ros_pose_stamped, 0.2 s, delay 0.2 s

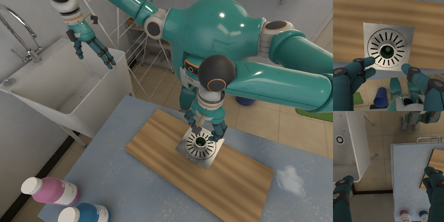R 353 -365 251, 0 0 -100, 0 100 0, 126, tips 0 -75 146, 12 74 147, -12 74 147. L 453 99 169, 1 1 -100, -17 -99 -2, 48, tips 0 33 146, 12 -32 146, -12 -32 147. Base. Camera 707 114 630, -50 -27 -82, -39 92 -7
right_pose: {position: {x: 0.3525, y: -0.3649, z: 0.2514}, orientation: {x: 0.000, y: 1.000, z: 0.000, w: 0.000}}
right_gripper: {position: 0.1261}
right_thumb: {thumb_x: 0.0000, thumb_y: -0.0749, thumb_z: 0.1456}
right_index: {index_x: 0.0115, index_y: 0.0736, index_z: 0.1467}
right_middle: {middle_x: -0.0115, middle_y: 0.0736, middle_z: 0.1467}
left_pose: {position: {x: 0.4534, y: 0.0986, z: 0.1690}, orientation: {x: -0.996, y: 0.086, z: -0.005, w: 0.008}}
left_gripper: {position: 0.0476}
left_thumb: {thumb_x: 0.0000, thumb_y: 0.0328, thumb_z: 0.1456}
left_index: {index_x: 0.0115, index_y: -0.0322, index_z: 0.1463}
left_middle: {middle_x: -0.0115, middle_y: -0.0317, middle_z: 0.1468}
base: {forward: 0.0000, left: 0.0000, turn_left: 0.000}

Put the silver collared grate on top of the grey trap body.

right_pose: {position: {x: 0.3523, y: -0.3649, z: 0.2513}, orientation: {x: 0.000, y: 1.000, z: 0.000, w: 0.001}}
left_pose: {position: {x: 0.3875, y: 0.0990, z: 0.1984}, orientation: {x: -0.996, y: 0.086, z: -0.003, w: 0.008}}
left_gripper: {position: 0.0486}
left_thumb: {thumb_x: 0.0000, thumb_y: 0.0334, thumb_z: 0.1456}
left_index: {index_x: 0.0115, index_y: -0.0324, index_z: 0.1462}
left_middle: {middle_x: -0.0115, middle_y: -0.0321, middle_z: 0.1469}
base: {forward: -0.0001, left: 0.0001, turn_left: 0.000}
